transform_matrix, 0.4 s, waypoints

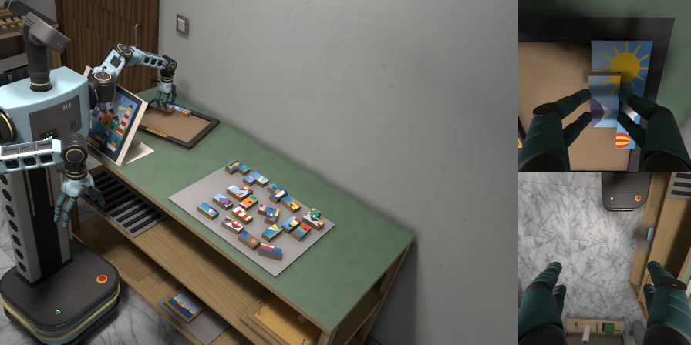R 461 -191 290, 0 0 -100, 0 100 0, 112, tips 19 -66 131, 19 66 131, -19 66 131, -19 -66 131. L -71 746 60, 0 0 -100, -17 98 0, 34, tips 18 25 131, 19 -26 131, -19 -25 131, -19 25 131. Base. Camera 1383 -855 1301, -38 71 -59, 82 56 15
right matrix: -1.000 0.000 -0.002 0.461 0.000 1.000 -0.001 -0.191 0.002 -0.001 -1.000 0.290; gripper: 0.112; thumb: 0.019 -0.066 0.131; index: 0.019 0.066 0.131; middle: -0.019 0.066 0.131; ring: -0.019 -0.066 0.131
left matrix: -0.985 -0.173 0.000 -0.071 -0.173 0.985 -0.004 0.746 0.001 -0.003 -1.000 0.060; gripper: 0.034; thumb: 0.018 0.025 0.131; index: 0.019 -0.026 0.131; middle: -0.019 -0.025 0.131; ring: -0.019 0.025 0.131
base: 0.000 0.000 0.000

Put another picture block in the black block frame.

right matrix: -1.000 0.000 -0.001 0.461 0.000 1.000 -0.001 -0.191 0.001 -0.001 -1.000 0.290
left matrix: -0.985 -0.172 -0.001 -0.073 -0.172 0.985 -0.003 0.747 0.002 -0.003 -1.000 0.050; gripper: 0.019; thumb: 0.018 0.016 0.129; index: 0.019 -0.011 0.127; middle: -0.019 -0.011 0.127; ring: -0.019 0.010 0.127
